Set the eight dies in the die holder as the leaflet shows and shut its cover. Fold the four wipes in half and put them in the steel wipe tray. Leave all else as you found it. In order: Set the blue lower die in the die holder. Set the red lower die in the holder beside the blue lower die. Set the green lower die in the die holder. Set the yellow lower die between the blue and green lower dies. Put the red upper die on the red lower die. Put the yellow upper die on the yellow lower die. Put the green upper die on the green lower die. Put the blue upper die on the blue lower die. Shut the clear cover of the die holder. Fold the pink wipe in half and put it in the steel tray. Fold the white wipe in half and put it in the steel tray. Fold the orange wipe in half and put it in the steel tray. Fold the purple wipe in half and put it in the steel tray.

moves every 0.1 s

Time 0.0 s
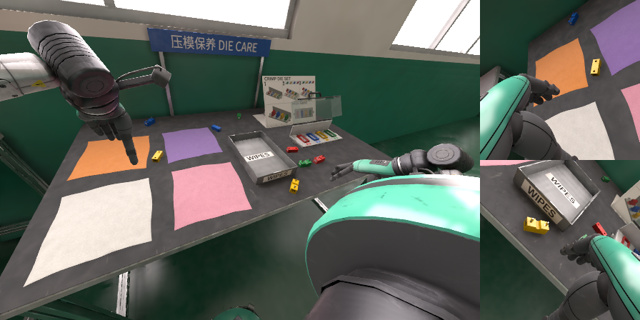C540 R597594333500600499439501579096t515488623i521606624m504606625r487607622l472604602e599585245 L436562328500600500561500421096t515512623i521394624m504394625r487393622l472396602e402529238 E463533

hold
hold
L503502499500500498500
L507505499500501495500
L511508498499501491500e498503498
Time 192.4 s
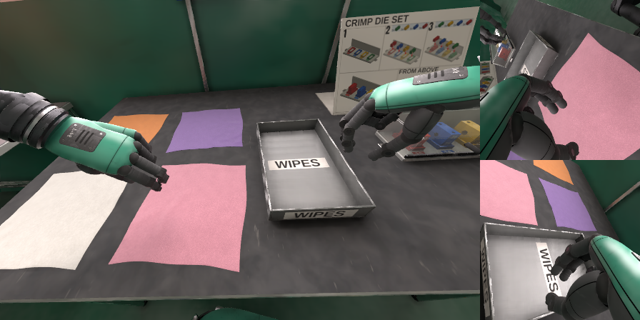C546 R548551300493600506422491561023t515528624i523566625m506566626r490540566l478539560e621537225 L447560295504597525402500519048t515485624i524422626m507422625r490459566l479461560e369526228 E512528

hold
hold
hold
hold
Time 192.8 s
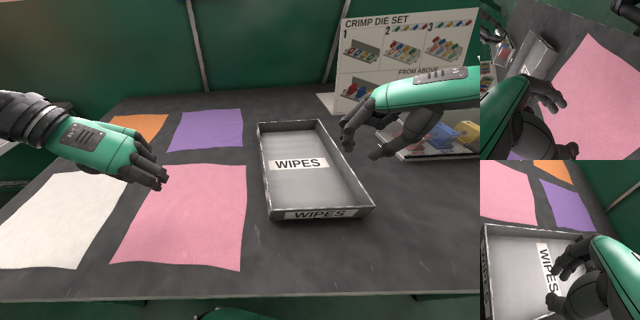C546 R548551300493600506422491561023t515528624i523566625m506566626r490540566l478539560e622537225 L447560295505597526402500519048t515485624i524422626m507422625r490459566l479461560e370527228 E512528

R490501496500498500500t500494500i500506500m500505500 L502501503499499500500t500501500i500499500m500499500
R478503492500497499500t500489500i500511500m500511500 L505502507498499500500
R467505489499495499500t500487500i500513500m500512500 L507504511497499500500
R460506487499494499500 L508505513496498500500
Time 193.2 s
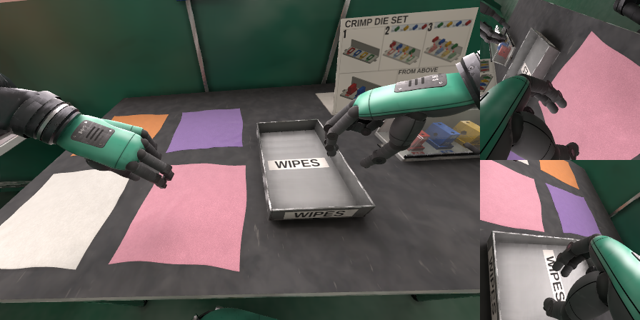C546 R540552297494600505419492558042t515519624i523575625m506575626r490540566l478539560e620538229 L449561298504597523402500518050t515486624i524421626m507421625r490459566l479461560e370527233 E512528

R457506486500494499500 L509505514495497500500
R457506485500494499500 L510504514496498500500
R457506484499493500500 L509504514496498500500
R457506485499493500500e484500529 L509505514496498500500
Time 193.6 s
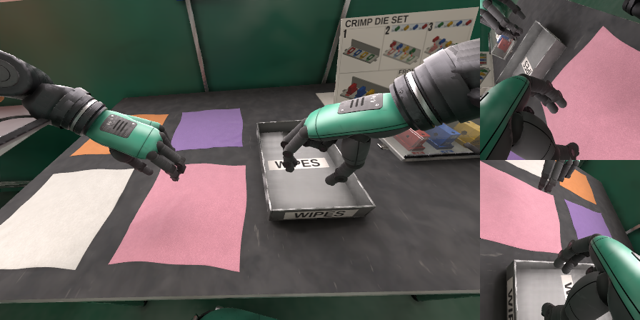C546 R522555291495600503414494550050t515514624i523579625m506579626r490540566l478539560e615540241 L453563303503599516401501515050t515486624i524421626m507421625r490459566l479461560e371530243 E512528

R458506486499494500500 L509505514496498500500
R458506485500494499500 L509505514496498500500
R457506484500493499500 L510505514496497500500
R457506485499493500500 L510505514496497500500
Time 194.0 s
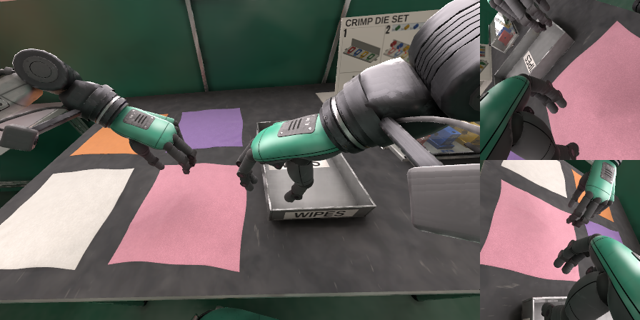C546 R505557284496600502409496542050t515514624i523579625m506579626r490540566l478539560e605540254 L457565309503599510401502511050t515486624i524421626m507421625r490459566l479461560e374533253 E512528

R457507486499493500500 L509505514496498500500
R458509487500492500500 L509505514496498500500
R458511488500490500500 L509505513496498500500
R458513489500488500500e466502521 L508506512496498500500
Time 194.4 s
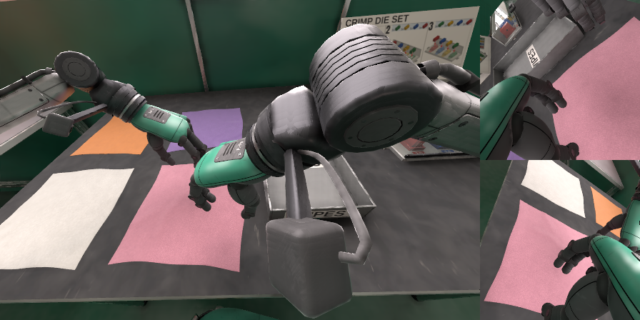C546 R487561279497600501405497530050t515514624i523580625m506579626r490540566l478539560e591541266 L461567315503600503400502508050t515486624i524421626m507421625r490459566l479461560e378536261 E512528

R458514490500487500500 L508508511497498500500
R458514490501486500500 L507509510498499500500
R461517490500487501500 L506511509
R465520492500490501500 L506512508
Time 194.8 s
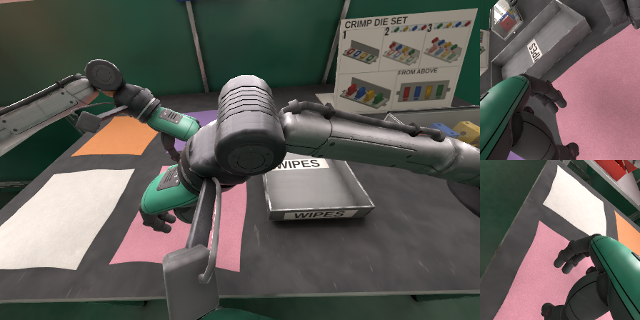C546 R469568275498600500401498511050t515514624i523580625m506579626r490540566l478539560e576543274 L464572319503600499400503506050t515486624i524421626m507421625r490459566l479461560e381538266 E512528

R476521495500494501500 L505511506
R487519497 L503507504
R495511499 L502503502
R499503499 L501501500
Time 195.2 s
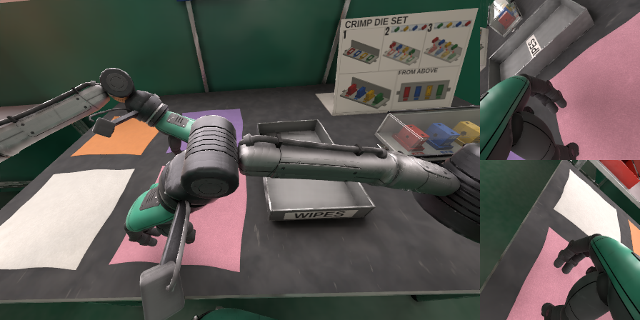C546 R462576273497600500400497506050t515514624i523580625m506579626r490540566l478539560e570547275 L465575321503600499400503506050t515486624i524421626m507421625r490459566l479461560e382539268 E512528

hold
hold
hold
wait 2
L499499499
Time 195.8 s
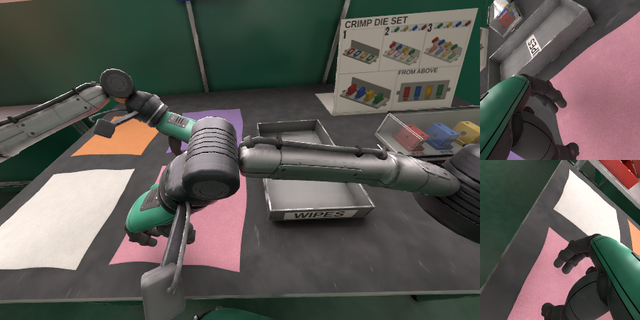C546 R462576273497600500400497506050t515514624i523580625m506579626r490540566l478539560e570547275 L465575321503600500400503506050t515486624i524421626m507421625r490459566l479461560e382539268 E512528

hold
hold
hold
R501505498500499500500 L500505498500498500500
R503510497500498500500 L500509497
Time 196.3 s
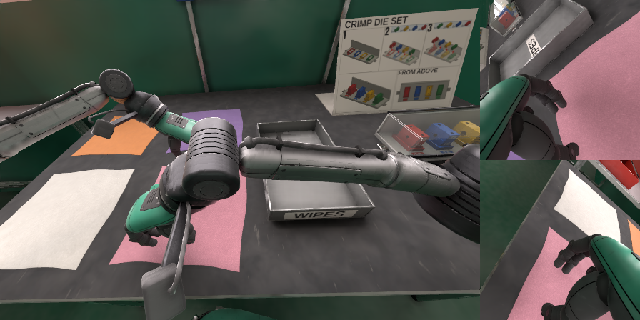C546 R462576273497600500400497506050t515514624i523580625m506579626r490540566l478539560e570547275 L465576321503600500400503505050t515486624i524421626m507421625r490459566l479461560e382539267 E512528

R502512497 L499511498
R501510499 L500509499500499500500
R500508500 L500508500
R500506500 L500506500
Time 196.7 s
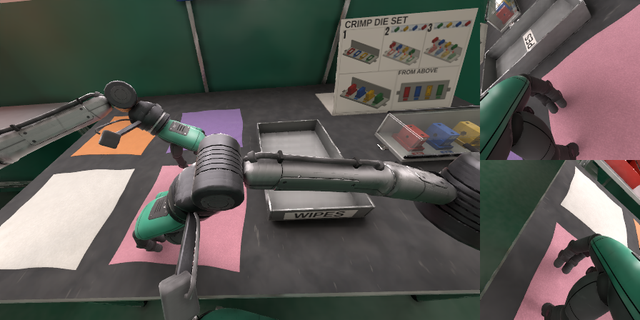C546 R463581272497600500400497504050t515514624i523580625m506579626r490540566l478539560e571550274 L465580321503600500400503504050t515486624i524421626m507421625r490459566l479461560e381540266 E512528

R500504500 L500504500
R500502500 L500502499
R500501500
L500501500
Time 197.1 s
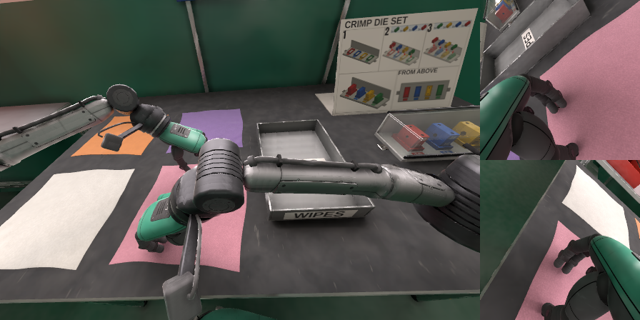C546 R463582272497600500400497504050t515514624i523580625m506579626r490540566l478539560e571550274 L465581321502600500400502504050t515486624i524421626m507421625r490459566l479461560e381540266 E512528

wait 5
R499500499
Rt501500500
hold
hold
R500501500t501506500i500495500m500494499 Lt500495500i500505500m500505500
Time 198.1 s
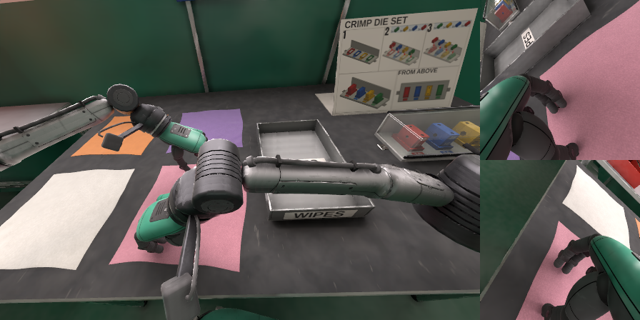C546 R463582272497600500400497504051t514514624i523579625m506579626r490540566l478539560e571550274 L465581321502600500400502504050t515486624i524421626m507421625r490459566l479461560e381540266 E512528

R500502500t501505500 L500502500
Rm500495500 Li500506500m500505500
R500502500500500500500t501505500i500495500m500496500 Lt500495500i500506500m500505500
Rm500496500 L500502500t500495500i500506500m500505500
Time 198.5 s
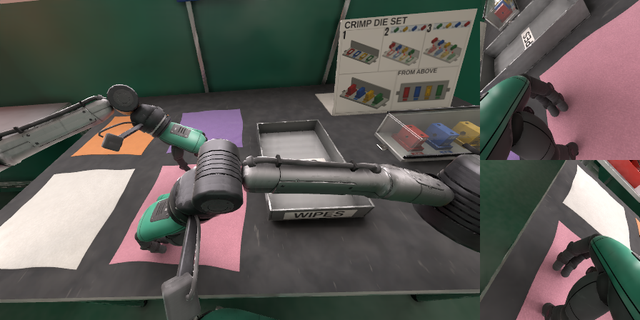C546 R463582272497600500400497504043t514515624i523573625m506572625r490540566l478539560e571550274 L464581321502600500400502504042t515485624i524429626m507428625r490459566l479461560e381540266 E512528

Rt501501500i500496500m500495500 Lt500499500i500506500m500505500
Ri500496500m500495500 Li500506500m500505500
Ri500496500m500496500 Li500506500m500505500
Ri500496500m500495500 Li500506500m500505500
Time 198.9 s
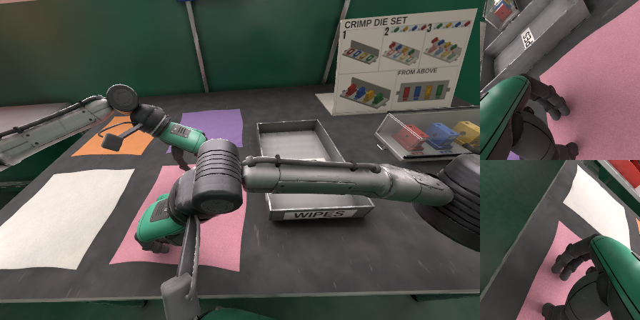C546 R463582272497600500400497504038t514514624i523568625m506566625r490540566l478539560e571550274 L464581321502600500400502504036t515485624i524436626m507434625r490459566l479461560e381540266 E512528

Ri500496500m500495500 Li500506500m500505500
Ri500496500m500495500 Lt500499500i500507500m500505500
Ri500496500m500495500 Li500508499m500505500
Ri500496500m500495500 Lm500505500
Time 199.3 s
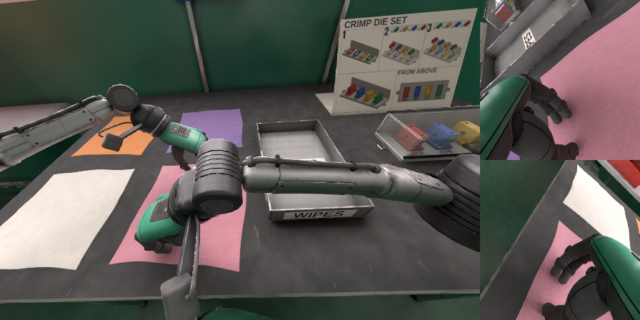C546 R463582272497600500400497504032t514515624i523563625m506560625r490540566l478539560e571550274 L465581321503600500400503504031t515485624i525440626m507440625r490459566l479461560e381540266 E512528

Ri500496500m500495500 Li499503499m500505500
Ri500495500m500495500 Lm500506500
Ri500495500m500495500 Lm500506500
Rt501501500i500495500m500495500 Lm500506500
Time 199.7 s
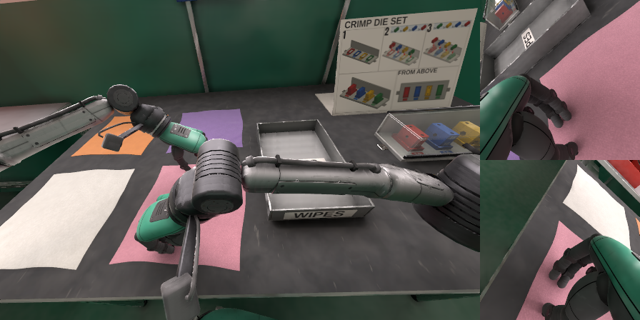C546 R463582272497600500400497504027t514515624i523558625m506554625r490540566l478539560e571550274 L465581321502600500400502504026t515485624i524443626m507445626r490459566l479461560e381540266 E512528

Ri500495500m500495500 Lm500506499
Ri500495500m500495500 Lt500493500i500502500m499502499
Ri500495500m500495500 Lt501480497i499508497m499507496r500500499l500499499
Ri500495500m500496500 Lt503466491i497515494m498512492r500500497l500500497
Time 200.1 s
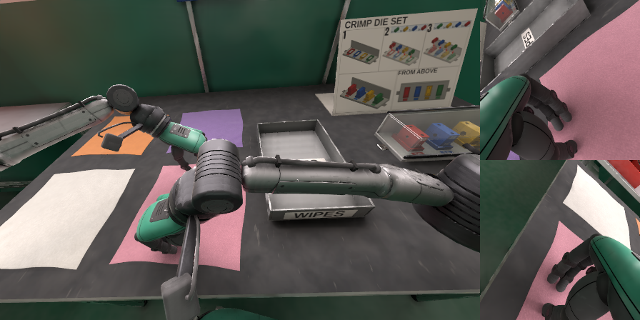C546 R463582272497600500400497504021t514514624i524552626m506548626r490540566l478539560e571550274 L464581321502600500400502504013t515477624i523447624m506451624r490459565l479461559e381540266 E512528

Ri500494499 Lt505457484i496519491m498517489l501500497
Rt501510500i500497499m500498499 Lt504469487i497515494m498514493r500500497l501500497
Rt502526496i497491496m499491495r500500498l501500498 Li497513495r500500497l501499497
Rt504540489i495486493m498484490r500500497 Lt503479490i496515494m499508497
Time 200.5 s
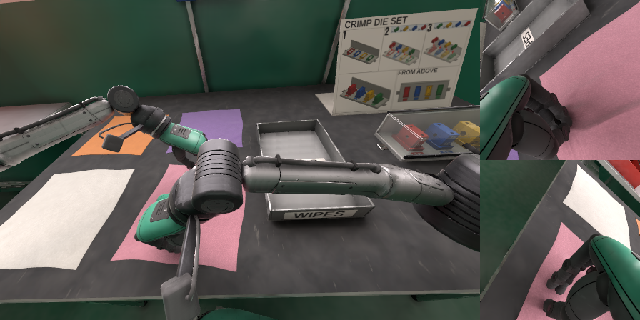C546 R463582272497600500400497504011t514519624i522545624m506545624r490540566l478539560e571550274 L465582321503600500400503504000t516459620i522452623m505462618r490459562l479461556e381540266 E512528

Rt505543484i495485492m497484489l501500497 Lt503477489i496517493m499507497r500500497l500500498
Rt504531486i496488493m498490493r500500497l501500497 Lt503476488i494517492m499507496r500500497l500500498
Rt499498503i501504502m501509505r500500503l500500502 Lt503475488i494518491l500500498
Rt499498503i501503501 Lr500499497l500499498
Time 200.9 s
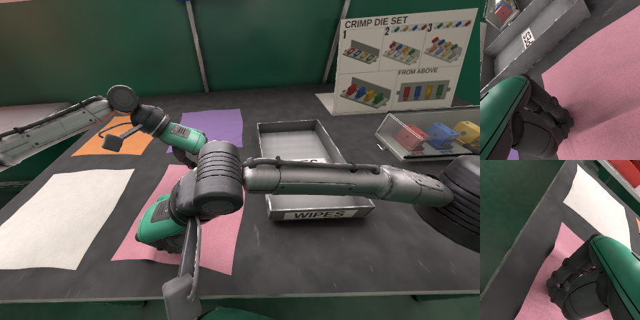C546 R463583272497600500400497504000t516537622i523545624m505539621r490540564l479539558e571551274 L465582321503600500400503504000t516457620i524454624m505465618r490460558l479460553e381540266 E512528

Rt499500503 Lt504475487i493517491
Rt499503501 Lt504475487l500499499
Rt499504501 Lr499499499l500499499
Rt499505500 Lt504475487
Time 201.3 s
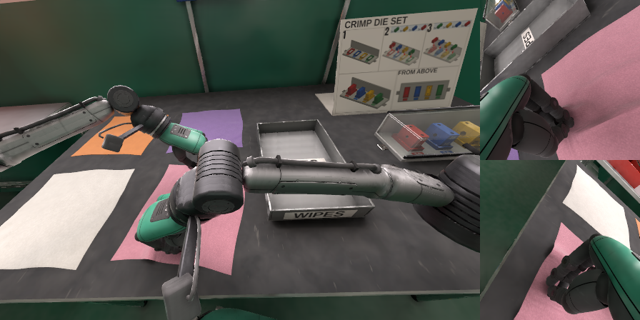C546 R463582272497600500400497504000t516538625i524548625m506545624r490540566l479539560e571550274 L464582321503600500400503504000t516457621i524454624m505465618r490458556l478459551e381540266 E512528

Rt499506500 Lr499499499
R499502500t499507500 Lt504475486r500499499l500499500
hold
Rt501518493i497493498m499494497r500500498l500500499
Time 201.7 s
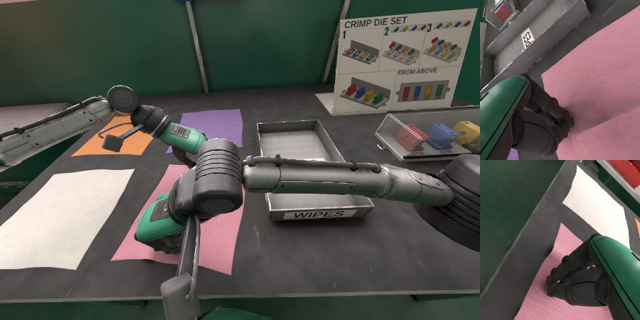C546 R463582272497600500400497504000t516539626i524549625m506546625r490540566l479539560e571550274 L464582321503600500400503504000t516457621i524454624m505465618r490457556l478458551e381540266 E512528

Rt503533484i495486494m498487492r500500497l501500497 Lr500499500
Rt505544476i492480490m498483489
Rt505541477m498485489r500500497
Rm498486490r500500497l501500497
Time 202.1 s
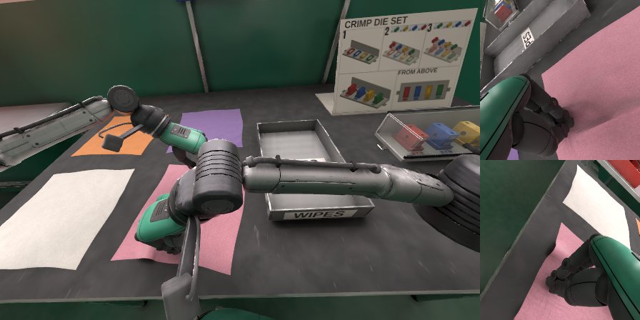C546 R463582272497600500400497504000t516544625i525547624m506543623r490540563l479539557e571550274 L465582321503600500400503504000t516457621i524454624m505465618r490457556l478458551e381540266 E512528

hold
Ri492483491r500500497
Rr500500497l500500498
Rl500500498
Rr500501497l500501498
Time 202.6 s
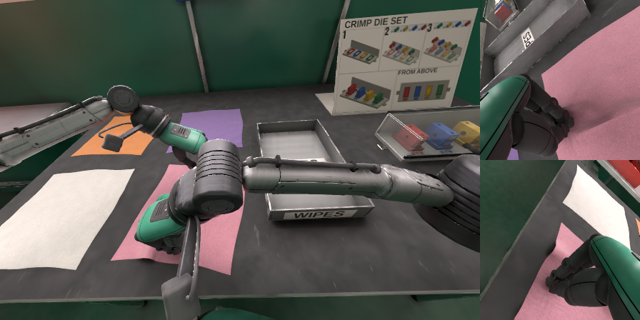C546 R463582272497600500400497504000t516544625i524547625m506543623r490540559l479539553e571550274 L465582321503600500400503504000t516457621i524454624m505465618r490457556l478458551e381540266 E512528

hold
Rl500501499
Rr499501499l500501499
Rr499501499
Rl500501499
Rr500502499l500501499
Lt504475486
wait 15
Lt504475487
Rt504533483i495489494m499491493r500500501l500500501 Lt503480490i495512494m500499499r500501501l501501501
R499501500t501508495i499504500m501511501r500500503l501498503 L500500500t501499499i499496500m502481506r500502503
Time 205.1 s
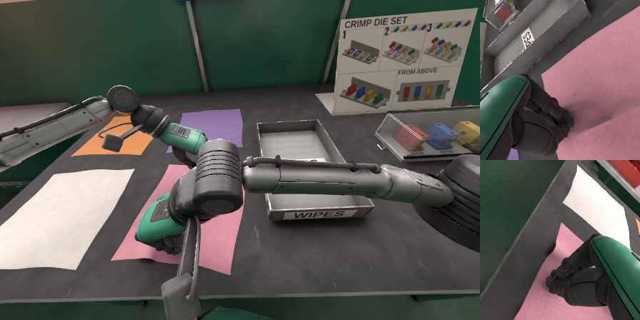C546 R463582272497600500400497504000t516544625i524548625m506543623r490543556l478542551e571550274 L465582321503600500400503504000t516457621i524454624m505465618r490457556l478458551e381540266 E512528

Rt499479501i501522502m501527504r500498508l501497505 Lt500521504i501477502m503464508r500501505l501503505
R500500500t500473501i501525501m501536504r500498508l500498505 Lt499529504i501472502m503461508r500502508l500502505
Ri499527499m501528502r500498506l500499503 Li500470500m501472504l500501504
Rt499478500i498523497m500515499r500499503l500500502 Lt499516501i499473498m499484500l500500502
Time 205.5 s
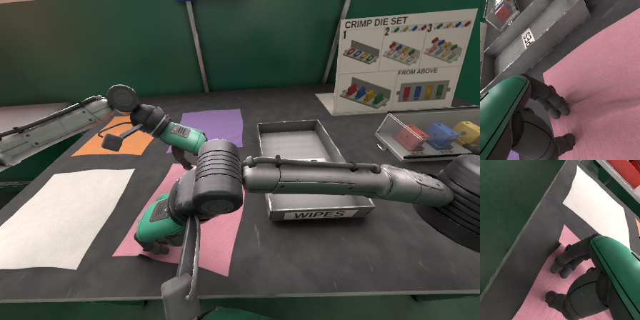C546 R463582272497600500400497504032t516527625i525572626m507575626r490541564l478539556e571550274 L465581321503600500400503504033t516477624i524430626m507428625r490460564l478461556e381540266 E512528

Rt499483499i499508499l501500502 L500501500t499511500i498481496m498491499r500500502l500500502
Rt499484499i500500501m500501500r500500501 Lt499510500i498485498m499492500
Rt500488499l500500502 Lt500509500i499491499l500500502
Rt500491499 Lt500507500i501501501
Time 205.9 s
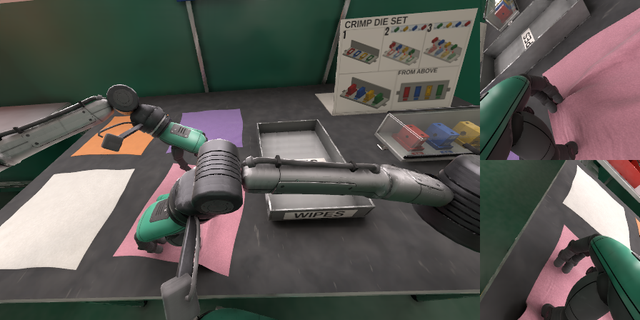C546 R463582272497600500400497504053t515512623i524580626m507579625r490540566l479539558e571550274 L465581321503600500400503504054t515484624i522411623m506419625r490460566l478461558e381540266 E512528

Rt500500501 Lt500500501i502503502l501500501
Rt501512500i500497499m500496499r500500499 Lt500489500i501509503m500503500r500500499l501500500
Rt501523499i499493499m499492498r500500497l501501498 Lt501479497i500512501m500509499r500500497l501500497
Rt502533494i499488498m499487497 Lt502470492i499516499m500514497
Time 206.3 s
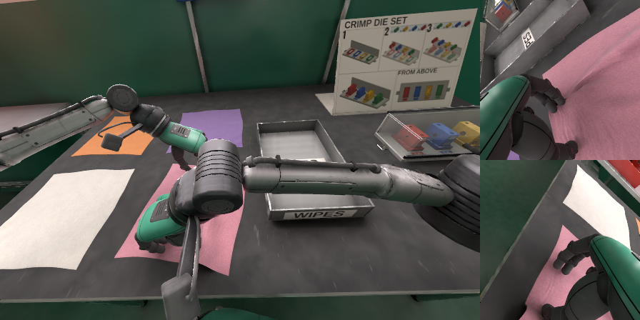C546 R463582272497600500400497504043t515517624i523576625m506575625r490540565l478539559e571550274 L465581321502600500400502504044t515479624i523418625m506422625r490460565l479461558e381540266 E512528

Rt500498501i500502501m500503501r500500501l500500501 Lt502475493i499513499m500512497r500500497
Ri501506501l500500502 Lt501491498m500506499r500500497l501500498
Lt498526506i501495501m500490503r500500502l500500502
Rt499488501l500500501 Li502492501r500499503l500500502
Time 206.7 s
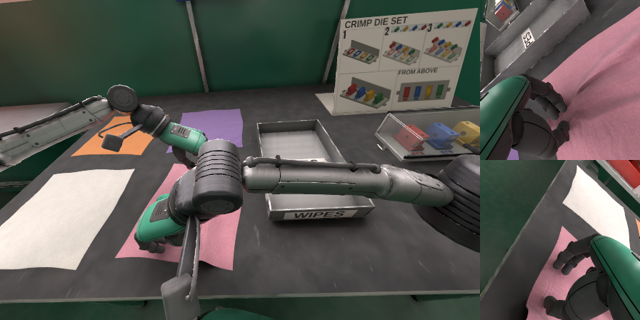C546 R463582272497600500400497504041t515521624i524577626m506577625r490540566l479540559e571550274 L465581321503600500400503504017t516461620i523428625m506431623r490460562l479461556e381540266 E512528

Rt500491501 Li502491501
Rt500491500 Lt500513501r500500502l500500502
Rt500492500 Lt500510500i499500500
Rt500492500 Lt500510500m501497500
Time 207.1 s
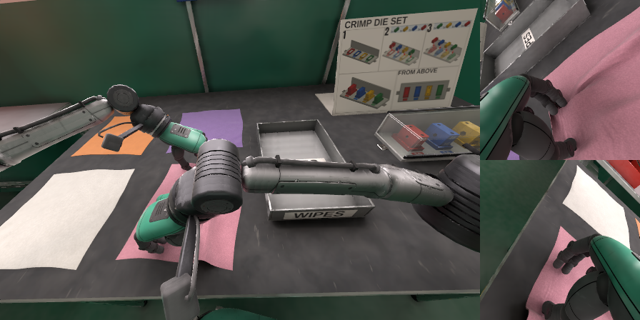C546 R463582272497600500400497504047t515516624i524578626m506578625r490540566l478539560e571550274 L465581321503600500400503504044t515480624i524419626m506423625r490460566l479461559e381540266 E512528

Lt500510501i499502500
Lt500509501
Lm500497501
Lt500509500m500497501
Rt500496500
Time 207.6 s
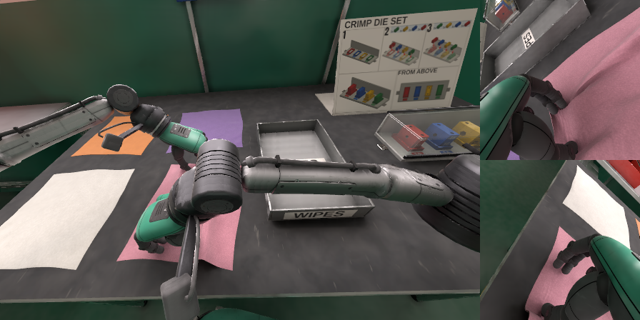C546 R463582272497600500400497504049t515514624i524578626m506578625r490540566l478539560e571550274 L465581321503600500400503504047t515483624i523421626m507423625r490460566l479461559e381540266 E512528

Lm500496501
Rt500497500
hold
hold
R500498500 L499499500500500501500
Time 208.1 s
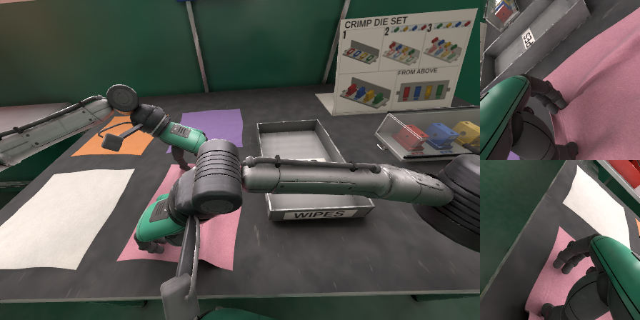C546 R463582272497600500400497504049t515514624i524578626m506578625r490540566l478539560e571550274 L465581321502600500400502504050t515486624i523421626m507422625r490460566l479461559e381540266 E512528

R500494500t500498501 L500495500500500503500m499496501
R503490500500499503500t500500501e506495500 L504490500500500504500t500501501
R507487500501499506500t500503500e514498497 L508486499500500506500t500495500e507496511
R517488500501500508500 L518488498501500508500t500494500m500502500
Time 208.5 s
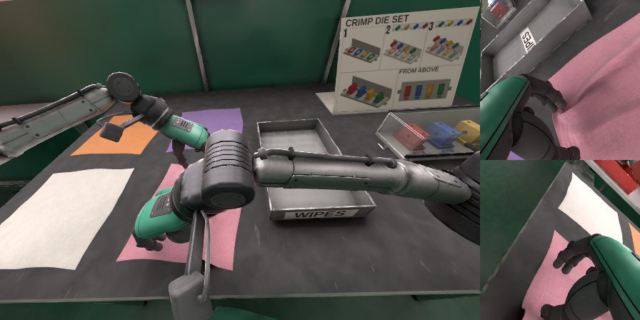C546 R464578272493600500400493503050t515513625i524578626m506578625r490540566l478539560e574549273 L466577320497600500400497504055t515490625i523421626m506419626r490460566l479461559e383539269 E512528

R529491499500500508500 L530491498501500509500t500495500
R533498499500500507500t500501500 L535498498500500507500m501503499
R529505500500500505500 L530504498500500505500
R518509499 L519509498
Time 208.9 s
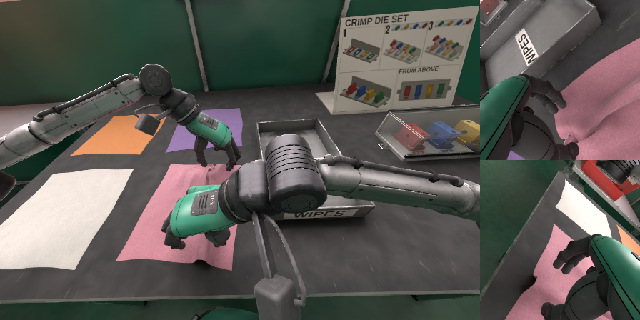C546 R476577272482598501402482504048t515515625i524578626m506578625r490540566l478539560e588553265 L479577319486599500401486504049t515485625i523421626m507422625r490460566l479461559e391540279 E512528

R508510499 L509510499
R502509500 L502509500
R501507500 L500507499
R503504500 L503504499
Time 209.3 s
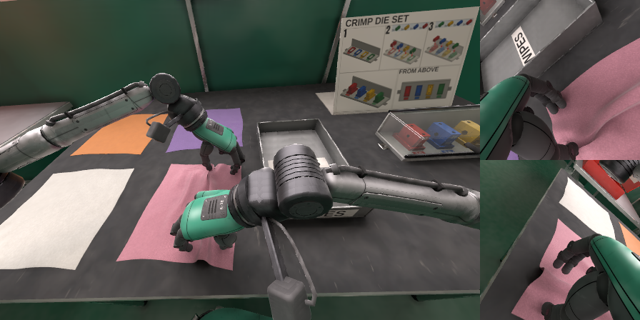C546 R478580272483598501402483503047t515516625i524578626m506578625r490540566l478539560e591555263 L480580319486599500401486504048t515485625i523422625m507422625r490460566l479461559e393541280 E512528

R506502500 L506502500
R508502500 L510502500i501499500
R511501500 L513501500i501496500
R513501500t500495500 L515501500m499498501
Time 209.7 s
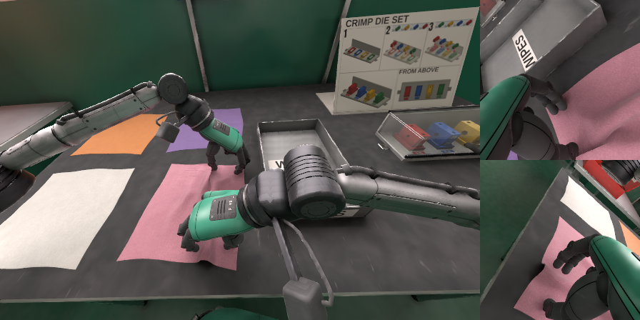C546 R481581271483598501402483503043t515520624i524578626m506578625r490540566l478539560e594555261 L485580319486599500401486504046t515485625i523425625m507423625r490460566l479461559e396542282 E512528

R512501501t500494500 L515501500i501494501
R509500500t500493500 L511501500i501494501m499497501e507497506
R506500500t500492501 L506500500i501494501
R503497500t500493501 L503497500i501493501m500496501
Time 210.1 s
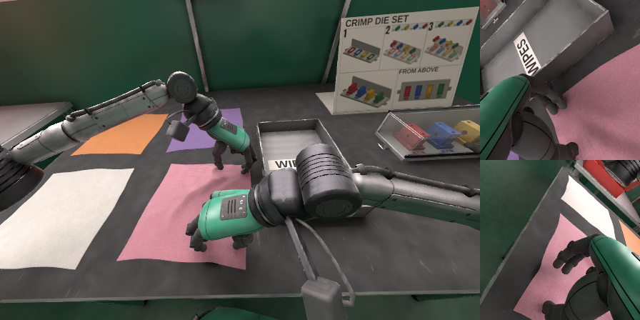C546 R484580272483598500402483503047t515516624i524578626m506578625r490540566l478539560e597555258 L488580320486599500401486504048t515485625i524423626m506422625r490460566l479461559e398541285 E512528

R501492500500500499500 L501493500500500499500i501494500
R492489500500500496500 L493489500500500496500m500499500
R480487500500500493500t500502500e473483525 L481487501500500494500i500502500m500501500
R468491500500500491500t500503500e461481532 L469491502500500493500i499503500
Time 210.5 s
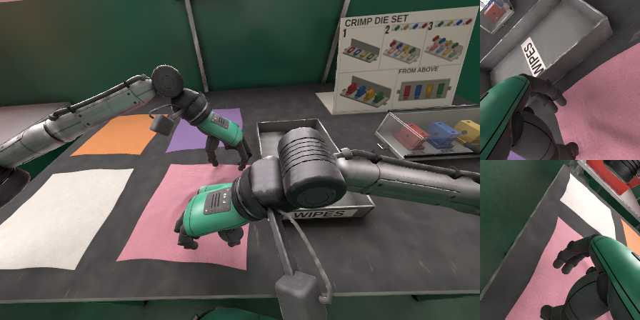C546 R479576272490599500401490503051t515512625i524578626m506578625r490540566l478539560e592551263 L483575320492600500400492504050t515485625i525419626m506420626r490460566l479461559e395541282 E512528

R460496500500500491500t500504500e452483531 L461496502500500494500i499504500
R463501500499500493500 L464501502499500495500m500501500
R473502500500500495500 L474502502499500496500
R486503500500500497500 L486503500
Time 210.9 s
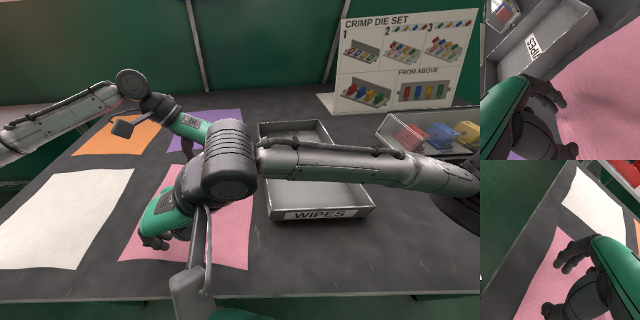C546 R467577272500600500400500503048t515515625i524578626m506578625r490540566l478539560e574546274 L471576321499600500400499504049t515485625i524422626m506421626r490460566l479461559e385540272 E512528

L495501500
L500500500500500500500
hold
hold
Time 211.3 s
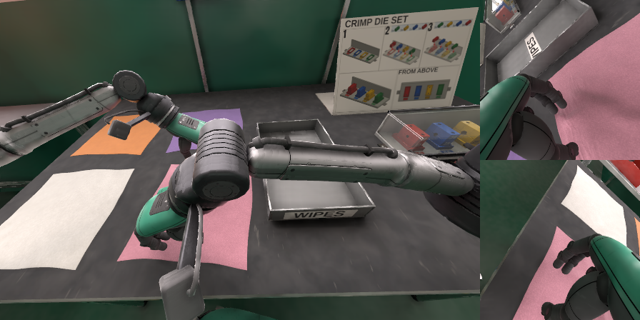C546 R466577272500600500400500503048t515515625i524578626m506578625r490540566l478539560e572546274 L470576321499600500400500504048t515485625i524422626m506422626r490460566l479461559e384540271 E512528

R500502499500502500500 L500502499500501500500
R500506499500505500500 L500507499500504500500
R500510500500505500500 L499510500500505500500
R500511500 L500510500
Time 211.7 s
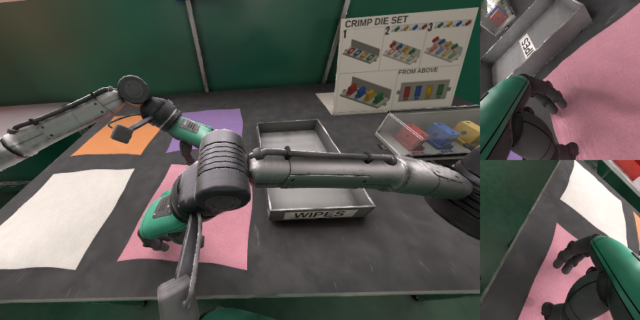C546 R466580272500600499400500509048t515515625i524578626m506578625r490540566l478539560e573546274 L470579321500600500400500509048t515485625i524422626m506422626r490460566l479461559e385541271 E512528

R500509500 L500508500
R500506500 L500506499
R500505500 L500504500
R500504500 L500504500
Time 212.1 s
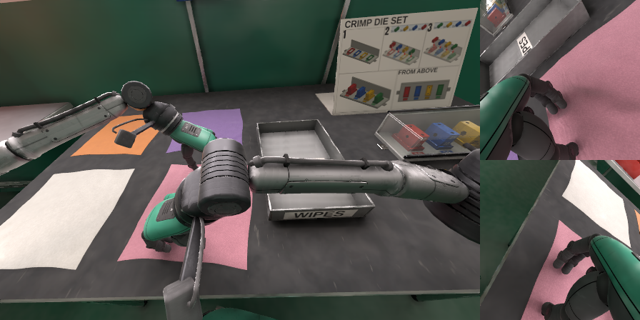C546 R466582272500600500400500509048t515515625i524578626m506578625r490540566l478539560e573548274 L470581321500600500400500509048t515485625i524423626m506422625r490460566l479461559e385542271 E512528

hold
R500504500 L499504500i500499500
Rt500500499 Lm501499500
Ri500501499
Ri500499500 Lt500499499i500500499m501500500
Rt500505500i500495500m500495500 Lt500495500i500505500m500504500
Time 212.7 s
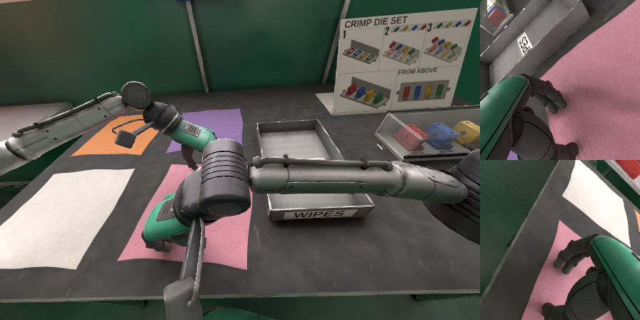C546 R466582272500600500400500509048t515515624i524578625m506578625r490540566l478539560e573548274 L470581321500600500400500509048t515485624i524422625m506422625r490460566l479461559e385542271 E512528

hold
Li500504500
Ri500494500m500495500 Lt500494500i500505500m500505500
Rt501505500m500495500 Li500501500m500505501
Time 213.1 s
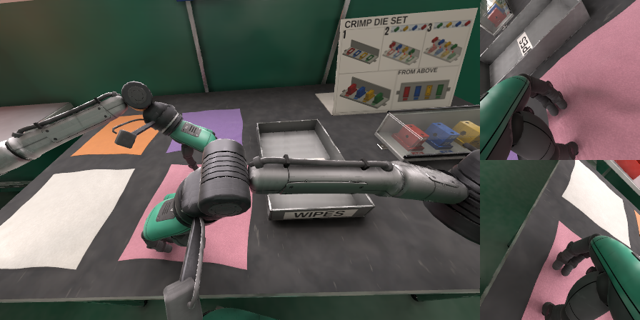C546 R466582272500600500400500509044t514516624i524575626m506575626r490540566l478539560e573548274 L470581321500600500400500508045t515484625i524424626m506426625r490460566l479461559e385542271 E512528

Ri500494500m500495500 Lm500505500
Rt501505500i500493500m500494500 Lt500494500m500505500
Rt500506500i500498500m500494500 Lt500494500m500501500
Ri500498499m500494500
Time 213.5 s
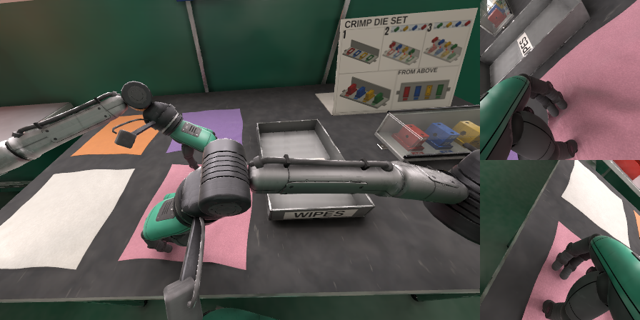C546 R465582272499600500400499509039t515518625i524574626m506569626r490540566l478539560e573548274 L470581321500600500400500509042t515482625i524424626m506426626r490460566l479461559e385542271 E512528

Rt500506500m500494500 Lt500493499
Rm500494500 Lt501488497i499505499m500506498
Rt500506500m500498500 Lt502473492i499513497m500513496r500500497l500500498
Rt501511498i499495499m500494498l501500499 Lt504464486i498520495m499519493
